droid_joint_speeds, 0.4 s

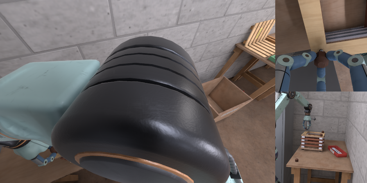R joints -68 25 90 -10 61 -166, 199 486 210, 0 1 -100, -53 -85 -1, 25, tips 0 -19 146, 18 10 146, -18 11 146. Torso joints 242. Base. Head -13 53. Camera 47 194 681, 59 -13 -80, -22 -98 0

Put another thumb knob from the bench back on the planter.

[0.02, 0.05, 0.03, -0.01, -0.08, 0.00, 0.93, 0.000, 0.000, 0.000, 0.000, 0.000, 0.000, 0.000, 0.000, 0.000, 0.000, 0.000, 0.000, 0.000, 0.00, 0.00]
